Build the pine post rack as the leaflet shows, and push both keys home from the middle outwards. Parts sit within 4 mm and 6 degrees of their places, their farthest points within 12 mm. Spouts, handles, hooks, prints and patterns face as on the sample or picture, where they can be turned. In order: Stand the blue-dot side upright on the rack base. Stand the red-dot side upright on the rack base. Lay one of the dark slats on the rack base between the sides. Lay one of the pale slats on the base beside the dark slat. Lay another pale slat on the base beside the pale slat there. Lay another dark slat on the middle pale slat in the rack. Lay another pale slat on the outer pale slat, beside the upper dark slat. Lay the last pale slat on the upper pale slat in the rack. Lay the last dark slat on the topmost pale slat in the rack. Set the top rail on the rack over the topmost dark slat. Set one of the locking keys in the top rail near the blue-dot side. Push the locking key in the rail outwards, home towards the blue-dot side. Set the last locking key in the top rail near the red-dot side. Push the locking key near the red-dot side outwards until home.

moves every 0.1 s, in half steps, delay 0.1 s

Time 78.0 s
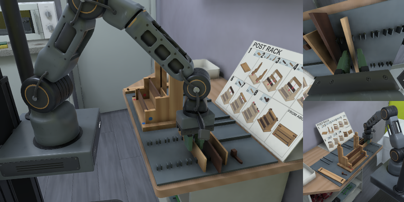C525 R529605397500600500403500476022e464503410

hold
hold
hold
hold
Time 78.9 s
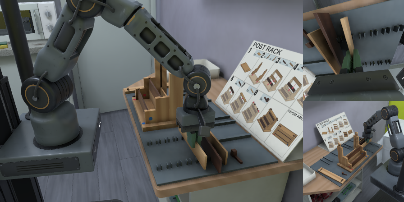C525 R529601397500600500403500476005e463502410

R498408500
R497400503
R493400506
R485404514
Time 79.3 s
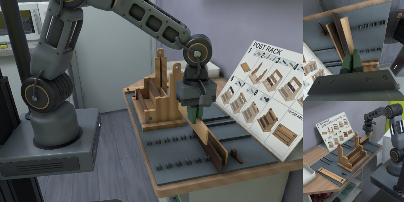C525 R528580397501600500403500476005e454496412

R479404522
R473410532
R472416542
R471422555500502500500
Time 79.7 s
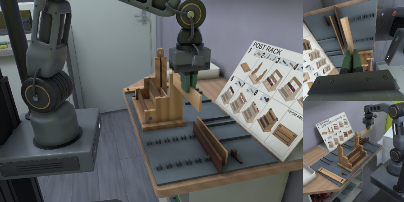C525 R523559403501600500403500476005e443492415

R473430563
R476436574
R480446582
R485458588
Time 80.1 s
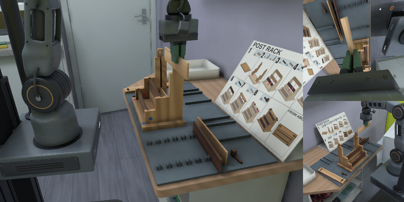C525 R517544418501600499403501477005e433489418

R491466593
R496474598
R499484599
R499496601
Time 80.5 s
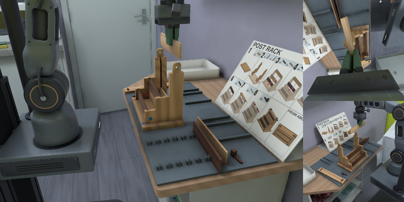C525 R514537439501600499403501477005e432489421

R500506599
R502520588502502500500
R500532572
R499536544
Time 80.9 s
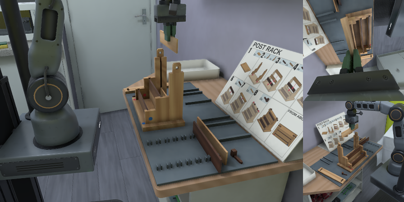C525 R514539459501600499403501477005e436490425

R500530516
R501518504
R500508500
R500504500
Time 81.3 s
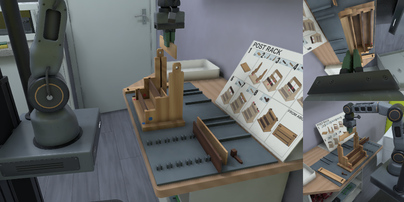C525 R514545463501600500403501477005e438491427

hold
hold
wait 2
R501506498500500502500
R503512495
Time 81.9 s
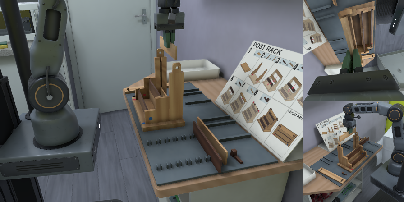C525 R514545463501600500403501477005e438491427

R503514495
R500510498502500500500
R500506500
R500502500
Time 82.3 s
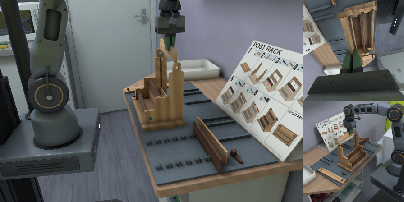C525 R514548463500600501403500477005e438491427

hold
hold
R500518500
R500536500
R500542500
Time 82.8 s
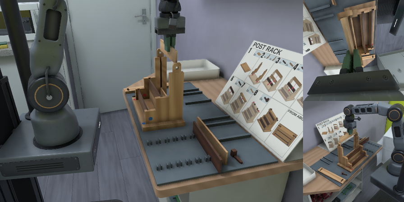C525 R514549463500600501403500477005e438491427

R500542500
R500554500
R500566500
R500570500
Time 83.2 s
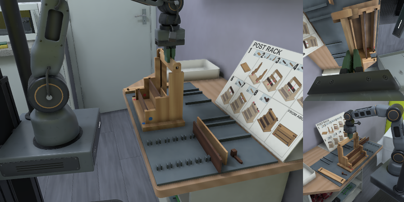C525 R514560463500600501403500477005e440491428

R500572498
R500572498
R500572500
R500564500
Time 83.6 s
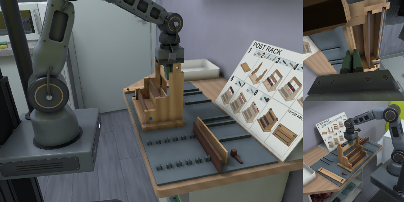C525 R514576463500600501403500477005e444493430

R500552500
R500536500
R500524500
hold
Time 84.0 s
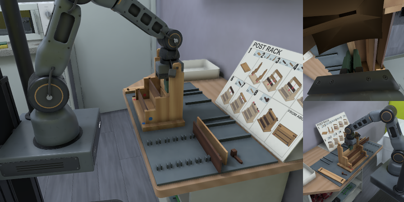C525 R514588463500600501403500477005e449495432

R500502498
hold
hold
R500502500500500500513
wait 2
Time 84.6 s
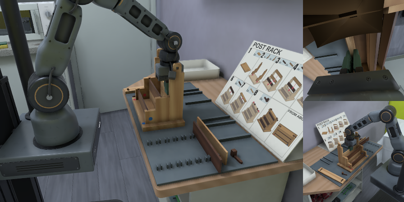C525 R515589463501600500403501477005e449495432

hold
hold
hold
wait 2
R500474500
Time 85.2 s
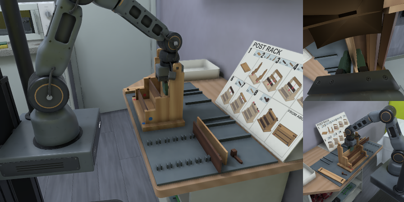C525 R514590463500600500403500477018e449495432

R500446500
R500424498
R501414496
R505406488
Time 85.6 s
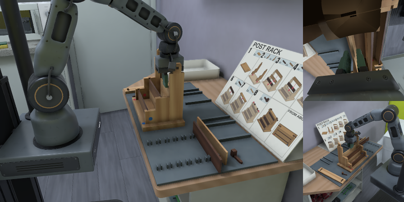C525 R514579463500600501403501477018e445493430

R510402481
R517404469
R524410455
R533430436
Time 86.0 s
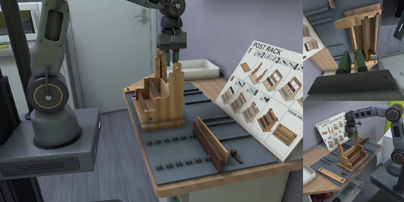C525 R516558458501600501403501477018e440491427

R540452422
R544480412
R545506410
R548528411
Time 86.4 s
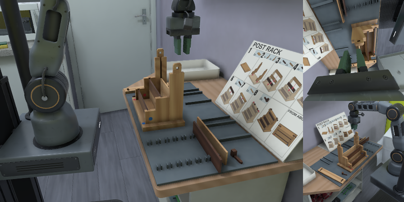C525 R525547442500600501403500477018e443492424

R544544414
R541556419
R539566426
R535574433
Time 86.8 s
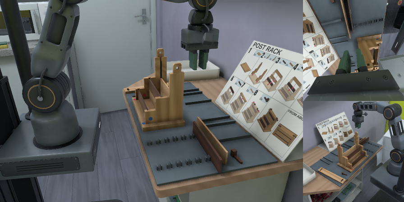C525 R535555423500600501403500477018e451495420

R530582441
R526588448
R524594457
R518596466
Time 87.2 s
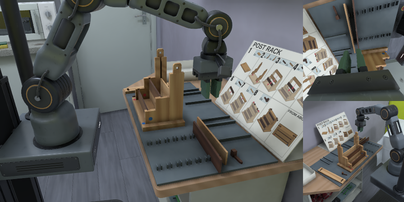C525 R542573410500600501403500477018e461500415

R512596474
R507578486
R503554495
R500532500
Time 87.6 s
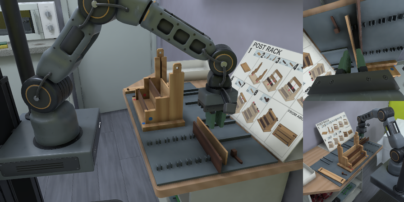C525 R545592404500600501403500477018e470506413

R500514500
hold
hold
hold
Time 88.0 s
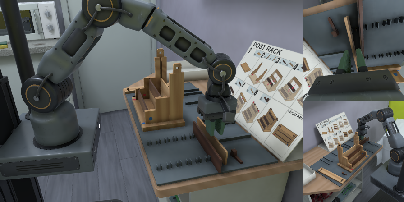C525 R545597404500600500403500477018e471508412

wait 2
R500516500
R500532500
R500538502
R500532502
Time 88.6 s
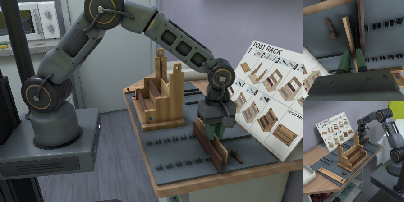C525 R545602404500600500403500477018e472509412

R500518500
R500506498
hold
hold
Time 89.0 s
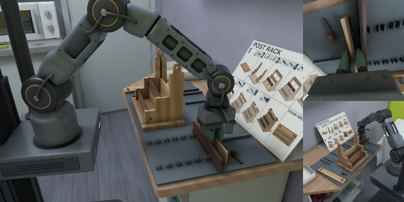C525 R545605404500600500403500477018e474511412

R500498500498500500482
hold
R500500502
hold
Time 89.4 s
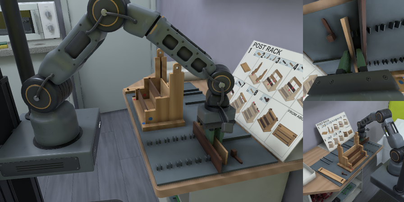C525 R545605404500600500403500477018e474511412

hold
hold
hold
hold
R500474500
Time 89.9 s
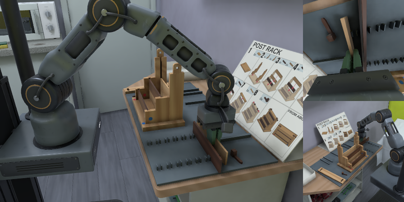C525 R545605404500600500403500477005e474511412

R498444500
R497418505
R494406510
R490400519
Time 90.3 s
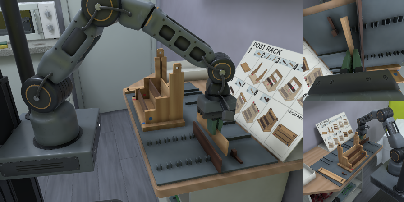C525 R545594404500600500403500477005e470507413

R487400528
R483404537
R478408543
R474414550
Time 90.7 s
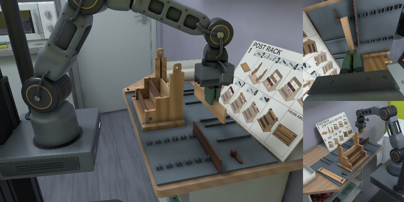C525 R542572410500600499403500477005e460500416

R471416557
R469424564
R466430569
R463434573
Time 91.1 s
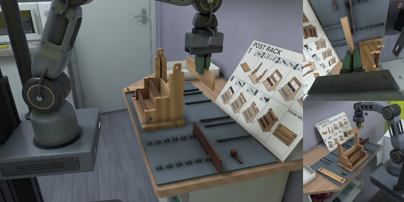C525 R535553423500600499403500477005e451495420

R460440578
R459450583
R458460585
R456470588
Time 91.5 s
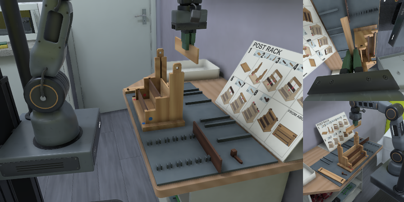C525 R526540440500600499403500477005e443492423

R456484588
R462512578
R470536561
R482540535
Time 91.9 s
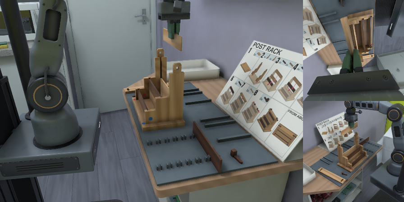C525 R516537459500600499403500477005e439491427

R493532512
R500520502
R502510500
hold
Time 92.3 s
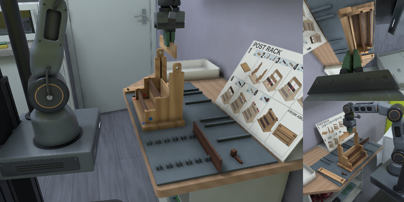C525 R514544463500600500403500477005e438491427

hold
hold
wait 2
R500506500
R500512500
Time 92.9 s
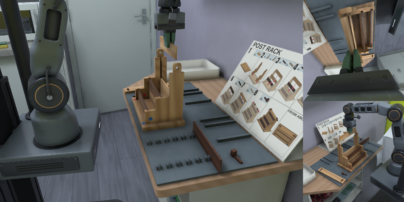C525 R514545463500600500403500477005e438491427

R500514500
R500512500
hold
hold
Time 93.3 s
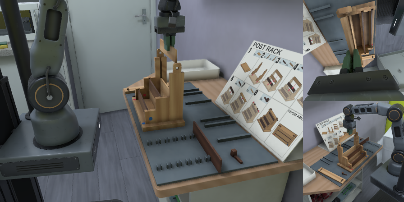C525 R514548463500600500403500477005e438491428

hold
R500516500
R500534500
R502540500
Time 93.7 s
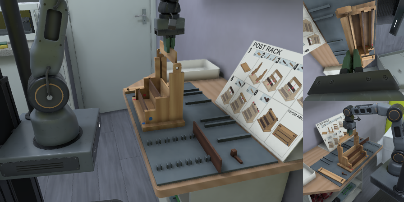C525 R514550463500600500403500477005e438491428

R500540498
R500548498
R500558500
R500566500
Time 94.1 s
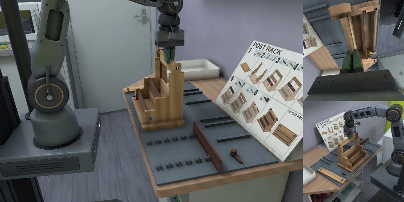C525 R514561463500600500403500477005e440491428

R500566500
R500558500
R500546500
R500532500
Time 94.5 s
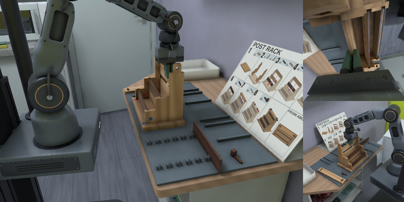C525 R514574463500600500403500477005e443493430

R500522500
R500510500
hold
hold
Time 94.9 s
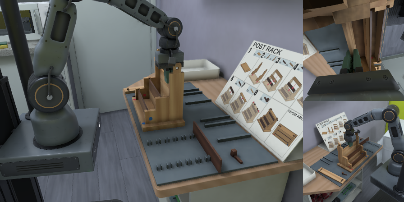C525 R514578463500600500403500477005e445493431

R500502500500500500517
hold
hold
hold
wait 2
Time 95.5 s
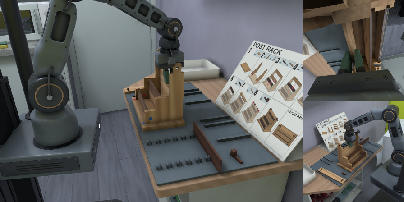C525 R514578463500600500403500477016e445493431

hold
hold
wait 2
R500474500
R500448498
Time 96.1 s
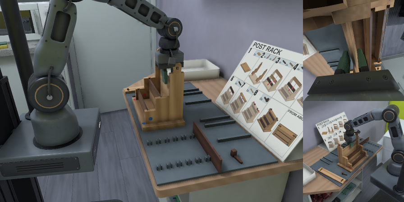C525 R514578463500600500403500477022e445493431

R501430496
R503422489
R510418473
R517420454
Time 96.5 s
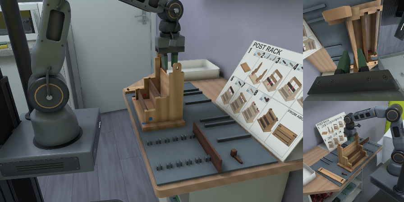C525 R515562461500600500403500477022e441492428

R524432434500502500500
R529448420
R532470414
R534488409
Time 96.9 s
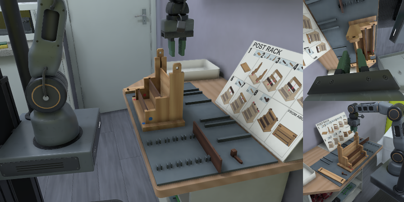C525 R520548446501600500402501478022e439491424

R536504406
R534518407
R533532409498502500500
R532542414
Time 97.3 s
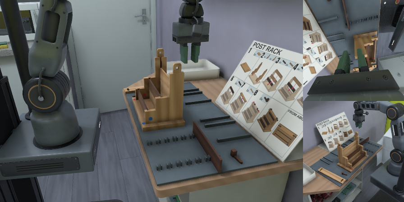C525 R528550426500600500402500478022e444492421

R531552420
R528562425500502498500
R526572433
R522578441
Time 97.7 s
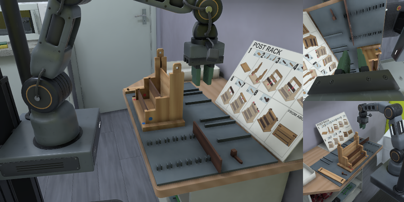C525 R535562408500600500402500480022e451495416

R519586452
R515592461
R512596472
R508592482500502500500
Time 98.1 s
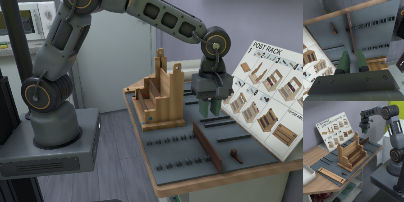C525 R539581398500600500402500480022e460500412

R504572491
R501552496
R500528498
R500512500
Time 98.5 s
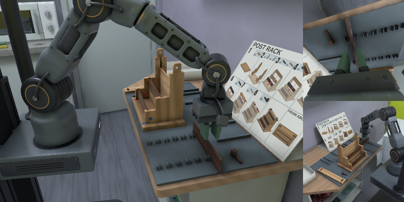C525 R540596396500600500402500481022e467505410

hold
hold
hold
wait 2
R500516500
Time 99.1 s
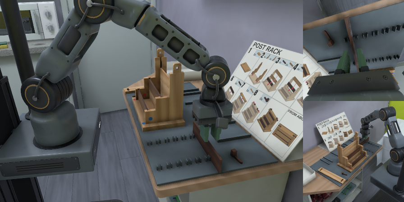C525 R540597396500600500402500481022e468505410

R500534500
R500538500
R498532500
R500518500
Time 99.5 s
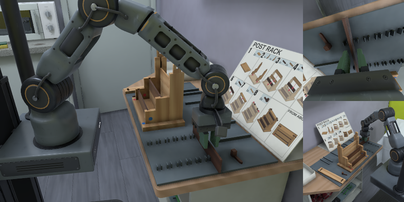C525 R540603396500600500402500481022e470507409

R500506500
hold
hold
R500500500500500500478
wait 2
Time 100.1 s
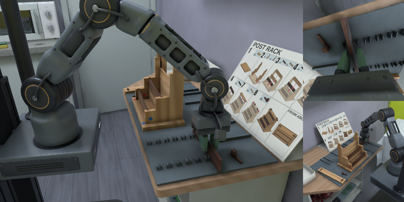C525 R540605396500600500402500481022e471508409

hold
hold
hold
hold
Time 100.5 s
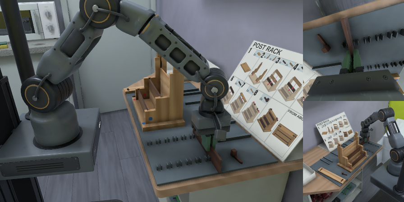C525 R540605396500600500402500481005e471508409

hold
R500472500
R500442500
R500418500
R500404500
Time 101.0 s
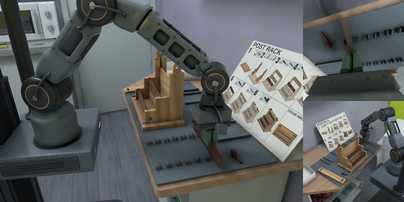C525 R540599396501600500402500481005e468506410

R499396502
R496394507
R494396518500498500500
R490398527
